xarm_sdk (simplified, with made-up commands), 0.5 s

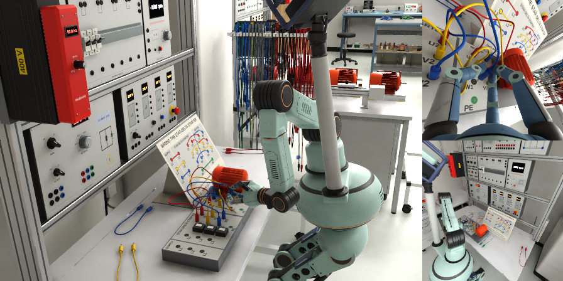R 254 217 114, 87 -43 -26, -37 -90 24, 5, tips 0 -21 146, 6 0 147, -5 2 148. Base. Camera -184 1589 881, 33 -87 -36, -94 -34 -3
arm.set_servo_cartesian([253.6, 216.7, 114.1, 137.0, -69.4, 18.6])
arm.set_gripper_position(31)
arm.move_thumb(0.0, -20.9, 145.9)
arm.move_index(5.6, 0.2, 147.4)
arm.move_middle(-4.9, 2.3, 147.8)
base.move(0.0, 0.0, 0.0)

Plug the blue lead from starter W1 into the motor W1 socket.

arm.set_servo_cartesian([259.1, 213.1, 96.4, 136.8, -69.3, 18.8])
arm.set_gripper_position(72)
arm.move_thumb(0.0, -8.6, 140.8)
arm.move_index(-13.6, -7.9, 134.3)
arm.move_middle(15.2, -8.8, 133.7)
base.move(-0.1, 0.0, 0.0)
